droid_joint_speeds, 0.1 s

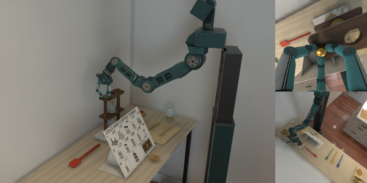R joints 15 48 75 21 -89 152, 643 -113 330, -1 0 -100, -95 -33 1, 24, tips 0 -20 151, 17 10 151, -17 10 151. Torso joints 756. Base. Camera 153 1765 1094, 13 -93 -35, -99 -15 3

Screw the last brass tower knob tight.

[0.12, 0.42, -0.88, 0.87, -0.65, -1.81, 0.85, 0.000, 0.018, -0.012, -0.026, -0.008, -0.004, 0.026, -0.018, -0.004, 0.000, 0.000, 0.000, 0.00]
